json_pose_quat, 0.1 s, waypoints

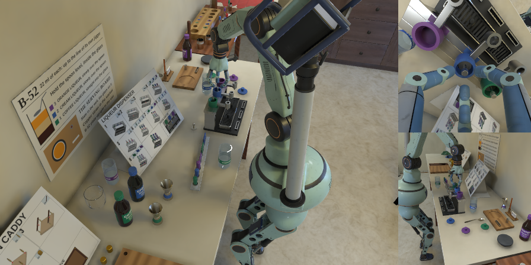R 311 -316 188, 2 1 -100, -22 97 1, 32, tips 0 -26 147, 22 13 147, -19 11 146. Base. Camera 42 982 1094, 20 -71 -68, -96 -27 0
{"arm": {"position": [0.311, -0.316, 0.188], "rotation": [0.010, -0.112, 0.994, 0.005], "gripper": 0.032, "thumb": [0.000, -0.026, 0.147], "index": [0.022, 0.013, 0.147], "middle": [-0.019, 0.011, 0.146]}, "base": [0.000, 0.000, 0.000]}

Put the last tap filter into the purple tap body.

{"arm": {"position": [0.322, -0.300, 0.205], "rotation": [0.006, 0.014, 1.000, 0.008], "gripper": 0.031, "thumb": [0.000, -0.023, 0.147], "index": [0.020, 0.012, 0.147]}, "base": [0.000, 0.001, 0.000]}
